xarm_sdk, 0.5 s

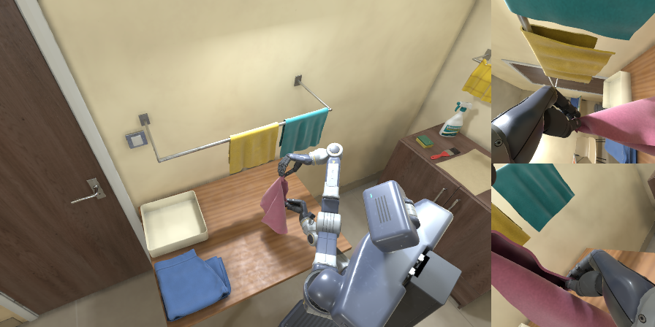R 488 -123 1005, 96 23 -18, 24 -97 0, 0, tips 17 41 125, 21 53 126, 4 50 127, -13 47 121, -28 49 109. L 515 -102 1207, 9 75 -66, -90 -21 -37, 1, tips 16 -37 125, 22 -52 126, 4 -53 126, -12 -47 122, -28 -49 109. Base. Camera 9 609 2159, 50 -48 -72, -69 -72 0
right.set_servo_cartesian([487.8, -123.5, 1005.0, -179.7, -79.9, 13.4])
right.set_gripper_position(0)
right.move_thumb(16.8, 41.2, 125.4)
right.move_index(21.2, 53.1, 126.4)
right.move_middle(3.8, 50.4, 126.8)
right.move_ring(-12.7, 47.2, 121.3)
right.move_little(-27.8, 48.7, 109.4)
left.set_servo_cartesian([514.6, -102.1, 1207.0, -150.5, 41.1, -56.4])
left.set_gripper_position(7)
left.move_thumb(15.6, -37.1, 124.7)
left.move_index(21.6, -52.4, 126.3)
left.move_middle(4.4, -53.4, 125.7)
left.move_ring(-12.3, -47.0, 121.5)
left.move_little(-27.9, -48.8, 109.5)
base.move(0.0, 0.0, 0.0)

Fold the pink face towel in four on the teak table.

right.move_thumb(20.5, 82.0, 103.0)
right.move_index(19.0, 29.0, 115.2)
right.move_middle(5.1, 37.1, 119.7)
right.move_ring(-12.6, 47.4, 121.2)
right.move_little(-27.7, 48.7, 109.4)
left.set_servo_cartesian([514.7, -102.2, 1207.1, -150.5, 41.1, -56.4])
left.set_gripper_position(0)
left.move_thumb(20.2, -76.3, 103.5)
left.move_index(18.4, -27.9, 114.1)
left.move_middle(4.3, -42.8, 120.2)
left.move_ring(-12.3, -46.9, 121.5)
left.move_little(-27.8, -48.7, 109.5)
base.move(0.1, 0.0, 0.0)
